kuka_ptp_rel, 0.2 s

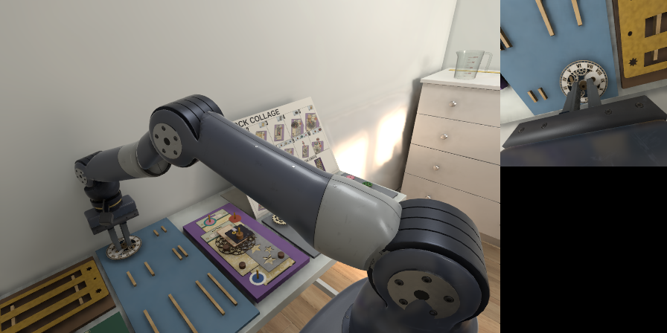R joints -21 75 33 0 72 20, 672 235 32, -1 0 -100, -1 100 0, 15. Torso joints 513. Base. Camera -15 310 537, 71 -54 -46, -63 -77 -7

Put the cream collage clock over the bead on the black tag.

PTP_REL {A1 0.19, A2 -2.41, A3 1.46, A4 0.00, A5 0.94, A6 -0.19}
GRIP(0.0)
